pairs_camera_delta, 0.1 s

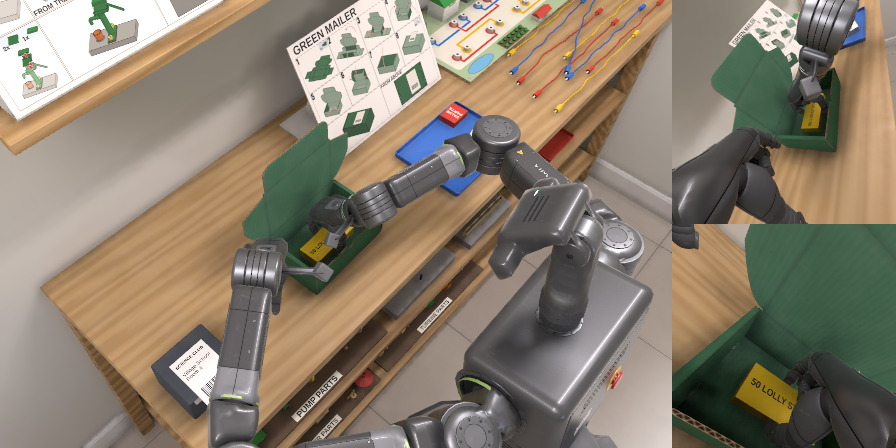R -21 32 1433, -2 59 81, -76 -53 37, 31, tips 15 14 124, 15 75 125, 6 45 63, -10 42 56, -22 42 51. L -109 105 1231, -2 59 81, -1 81 -59, 72, tips 15 12 123, 15 -106 124, 6 -43 74, -10 -40 66, -22 -39 59. Base. Camera 2018, 2 -59 -81

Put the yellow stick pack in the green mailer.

R: position x=+0 y=+2 z=+2 rotation rx=-0.1 ry=+0.0 rz=+0.1 grip=-15 thumb thumb_x=+1 thumb_y=+12 thumb_z=-2 index index_x=+1 index_y=-13 index_z=-2 middle middle_x=+0 middle_y=+0 middle_z=+0 ring ring_x=+0 ring_y=+0 ring_z=+0 little little_x=+1 little_y=+0 little_z=+0 | L: position x=+0 y=+0 z=+0 rotation rx=-0.1 ry=+0.0 rz=+0.0 grip=-1 thumb thumb_x=+0 thumb_y=+0 thumb_z=+0 index index_x=+0 index_y=+0 index_z=+0 middle middle_x=+0 middle_y=+0 middle_z=+0 ring ring_x=+0 ring_y=+0 ring_z=+0 little little_x=+0 little_y=+0 little_z=+0 | base forward=+0 left=+0 turn_left=+0.0
